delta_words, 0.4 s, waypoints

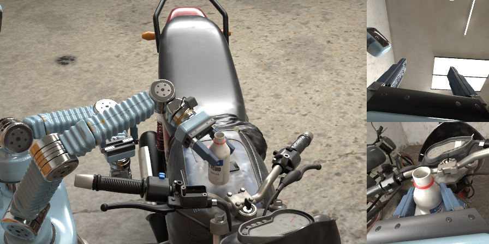R 111 967 1209, 69 37 -62, -68 3 -73, 53. L -189 1124 1545, 0 -100 0, 91 0 42, 94. Camera 1961, 1 58 81, 100 -1 0

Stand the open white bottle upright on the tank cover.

R left 1 down 21 away 5 tipnear 1 tipleft 2 close 6 L right 0 tipaway 0
